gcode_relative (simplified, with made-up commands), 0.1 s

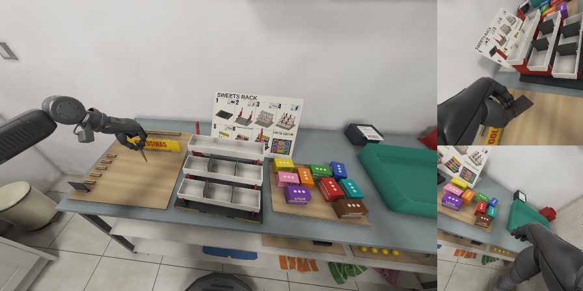R 166 -477 291, 0 0 -100, 95 -30 0, 96, tips 15 -12 123, 21 106 124, 4 106 125, -13 107 122, -28 104 102. L 474 339 214, 8 2 -100, -68 74 -4, 0, tips 17 -43 123, 22 -56 123, 5 -55 122, -10 -40 66, -21 -39 60. Base. Camera 85 8 610, 73 7 -68, 9 -100 0

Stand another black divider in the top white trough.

T1 G91 G1 X0.1 Y-0.4 Z-0.2
T2 G91 G1 X3.4 Y-23.3 Z4.6 A0.1 B-0.2 C-3.5 S0.0
